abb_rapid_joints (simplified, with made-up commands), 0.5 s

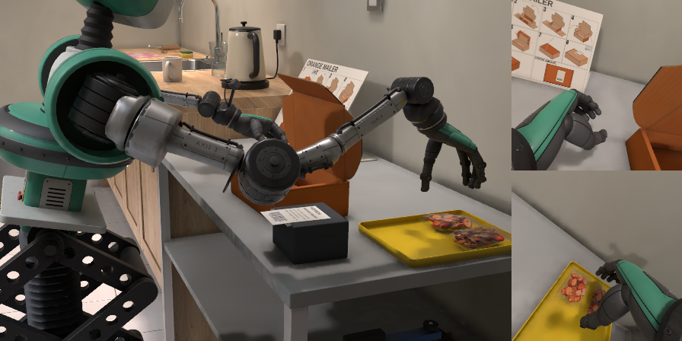R joints 75 24 -27 64 32 -79 12, 738 -263 881, 0 0 -100, 100 0 0, 86, tips 15 -4 124, 21 97 125, 4 97 126, -13 98 122, -28 98 106. L joints 34 80 -34 114 57 -24 85, 580 269 848, 32 -69 -64, -91 -41 -1, 30, tips 15 -25 124, 21 -69 125, 4 -69 125, -12 -70 121, -27 -72 109. Torso joints 158. Base. Camera -42 -1318 1249, 32 91 -26, 94 -33 0
T_ROB_R: MoveAbsJ [75.1,23.8,-27.4,63.6,31.6,-78.6,11.7], v10, fine, tool0;
T_ROB_R: g_MoveTo 86.4;
T_ROB_R: Set_thumb [14.8,-3.9,124.3];
T_ROB_R: Set_index [21.1,97.5,125.5];
T_ROB_R: Set_middle [3.9,97.4,125.5];
T_ROB_R: Set_ring [-12.6,98.0,121.8];
T_ROB_R: Set_little [-28.1,97.9,105.8];
T_ROB_L: MoveAbsJ [34.1,80.4,-33.6,114.5,57.4,-24.2,84.6], v10, fine, tool0;
T_ROB_L: g_MoveTo 29.7;
T_ROB_L: Set_thumb [15.0,-24.6,124.4];
T_ROB_L: Set_index [20.9,-69.3,125.3];
T_ROB_L: Set_middle [3.9,-69.3,125.3];
T_ROB_L: Set_ring [-12.3,-70.2,121.4];
T_ROB_L: Set_little [-27.3,-71.5,109.1];
Set_torso [157.7];
Set_base [0.0,0.0,0.0];

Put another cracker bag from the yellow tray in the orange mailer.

T_ROB_R: MoveAbsJ [76.9,19.3,-29.2,54.4,29.7,-72.5,11.0], v100, fine, tool0;
T_ROB_R: Set_thumb [14.6,-3.7,124.5];
T_ROB_R: Set_index [21.1,97.0,125.8];
T_ROB_R: Set_middle [3.9,97.6,125.5];
T_ROB_R: Set_ring [-12.8,97.9,121.1];
T_ROB_R: Set_little [-27.3,97.9,105.5];
T_ROB_L: MoveAbsJ [34.2,80.2,-33.7,114.3,57.4,-24.3,84.5], v10, fine, tool0;
T_ROB_L: g_MoveTo 29.5;
T_ROB_L: Set_thumb [14.9,-24.2,124.5];
T_ROB_L: Set_middle [3.9,-69.1,125.3];
T_ROB_L: Set_little [-27.3,-71.4,109.1];
Set_base [0.1,0.0,0.0];
